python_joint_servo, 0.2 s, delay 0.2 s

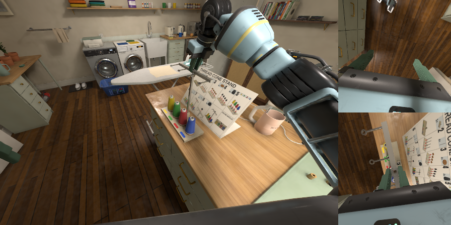R joints 114 18 -65 51 -106 97 10, 671 -177 362, 30 12 -95, 37 -93 0, 20. L joints 133 89 -86 132 -68 111 -107, 280 396 311, 0 0 -100, -43 90 0, 110. Torso joints 477. Base. Camera 147 -8 564, 74 -7 -67, -10 -100 0
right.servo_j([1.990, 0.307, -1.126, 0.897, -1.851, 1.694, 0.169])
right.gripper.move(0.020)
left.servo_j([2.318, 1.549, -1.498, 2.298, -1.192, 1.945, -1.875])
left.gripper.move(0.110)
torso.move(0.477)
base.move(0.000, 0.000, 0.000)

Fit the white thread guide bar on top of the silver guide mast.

right.servo_j([2.000, 0.259, -1.132, 0.752, -1.861, 1.643, 0.086])
right.gripper.move(0.000)
